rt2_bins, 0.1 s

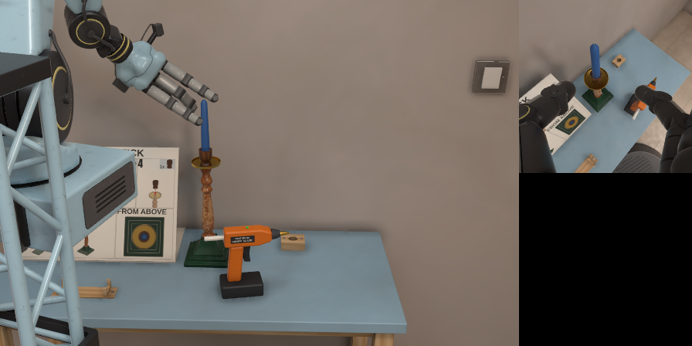R 607 29 456, 61 -36 -70, -50 -87 1, 78, tips 0 -52 176, 30 123 159, 0 50 178, -30 122 159. Camera -658 -627 878, 87 31 -39, 34 -94 0

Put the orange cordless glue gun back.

0 127 128 128 128 128 128 121 128 128 128 128 128 128 128 128 128 128 128 128
